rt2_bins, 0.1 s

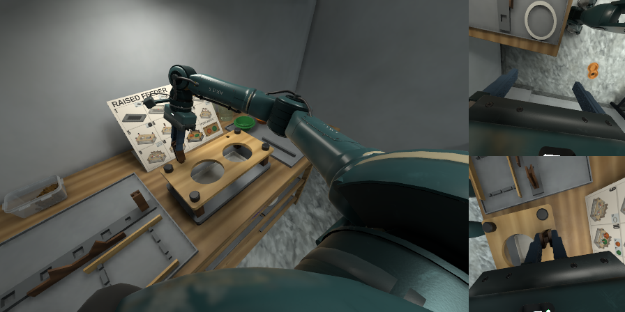R 572 -136 184, -6 33 -94, 98 18 0, 19. L 242 413 278, 1 0 -100, -98 -18 -1, 110. Base. Head -34 42. Camera 99 -47 534, 62 -41 -67, -56 -83 0

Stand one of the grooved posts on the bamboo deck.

0 128 128 126 128 128 128 254 128 128 128 128 128 128 0 128 128 128 128 128
